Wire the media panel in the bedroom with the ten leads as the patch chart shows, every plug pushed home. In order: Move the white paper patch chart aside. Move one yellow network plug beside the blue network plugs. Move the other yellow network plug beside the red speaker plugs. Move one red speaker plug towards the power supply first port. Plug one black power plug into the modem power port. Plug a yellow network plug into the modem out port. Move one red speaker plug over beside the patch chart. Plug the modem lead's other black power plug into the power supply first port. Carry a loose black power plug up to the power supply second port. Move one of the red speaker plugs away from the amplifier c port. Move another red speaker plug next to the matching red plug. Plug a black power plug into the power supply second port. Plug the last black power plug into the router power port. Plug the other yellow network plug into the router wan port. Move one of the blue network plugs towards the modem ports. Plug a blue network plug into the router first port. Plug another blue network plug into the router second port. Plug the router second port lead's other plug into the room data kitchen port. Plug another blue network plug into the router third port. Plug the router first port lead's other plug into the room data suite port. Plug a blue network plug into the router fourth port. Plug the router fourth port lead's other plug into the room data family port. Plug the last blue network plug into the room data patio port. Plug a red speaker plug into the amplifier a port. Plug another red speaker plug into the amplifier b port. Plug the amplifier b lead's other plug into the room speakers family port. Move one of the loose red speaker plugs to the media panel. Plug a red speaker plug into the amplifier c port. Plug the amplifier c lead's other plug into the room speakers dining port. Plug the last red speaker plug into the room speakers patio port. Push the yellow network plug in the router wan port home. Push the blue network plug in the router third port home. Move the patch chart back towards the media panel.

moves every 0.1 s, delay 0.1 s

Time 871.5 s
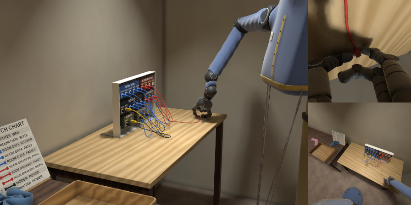C514 R583683920479578559414457526000t500471665i515513678m485475619e654526918

R500500499t500501504
Rt500502503
Rt500503502
R499501500t500504500
Rt500503497
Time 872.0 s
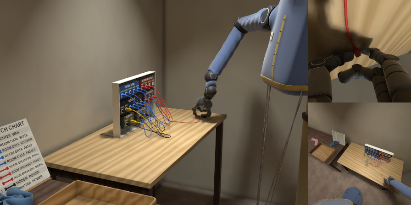C514 R583683920479578559414457526000t500475668i515513678m485475619e654526918

Rt500501496
Rt500498498
R502499499501500501500t500496503
R502500500t500496504
R502501500t500497504
